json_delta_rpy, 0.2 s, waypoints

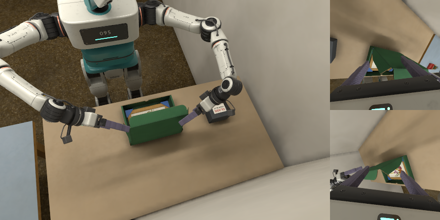R 555 -43 1130, 15 68 -72, -48 -59 -66, 118. L 570 287 1085, 0 -47 -88, 46 -79 42, 118. Base. Camera 855 -7 1959, -36 20 -91, 28 95 10

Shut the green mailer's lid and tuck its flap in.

{"right": {"position": {"x": 14.8, "y": -19.4, "z": -10.9}, "rotation": {"roll": -7.9, "pitch": 3.6, "yaw": 3.3}}, "left": {"position": {"x": 0.0, "y": -0.1, "z": 0.2}, "rotation": {"roll": -0.1, "pitch": 0.0, "yaw": 0.0}}}
